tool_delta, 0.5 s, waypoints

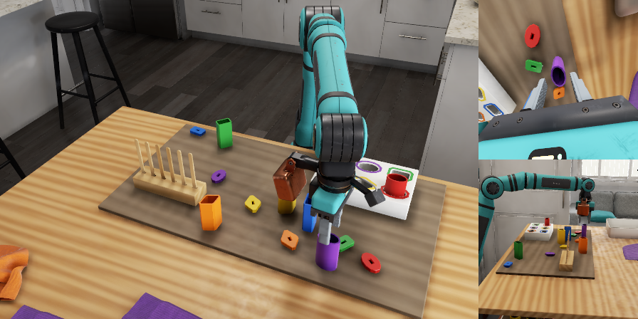R 160 662 659, 0 100 0, -51 0 -86, 46. Camera 1652, -2 59 81, 100 4 0

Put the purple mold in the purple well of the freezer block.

R501501535500499504500
